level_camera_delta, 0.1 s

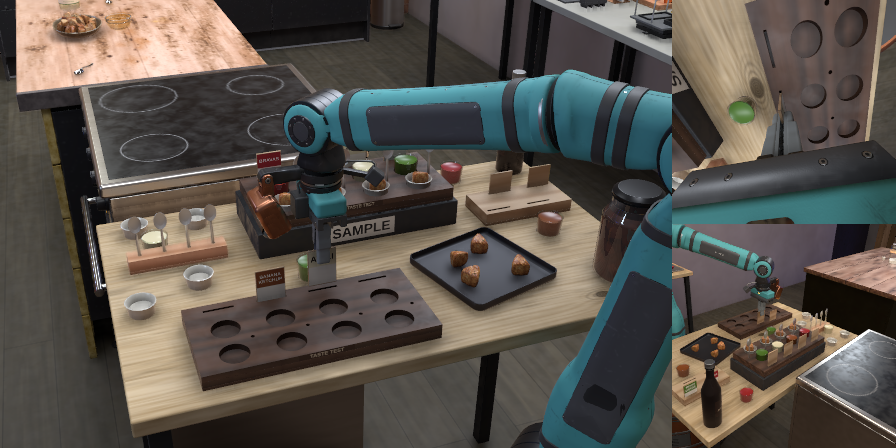R -25 685 1101, 0 100 -3, 32 -3 -95, 3. Camera 1587, 0 50 87, 100 0 0

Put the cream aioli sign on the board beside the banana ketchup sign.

R500515501500500500502
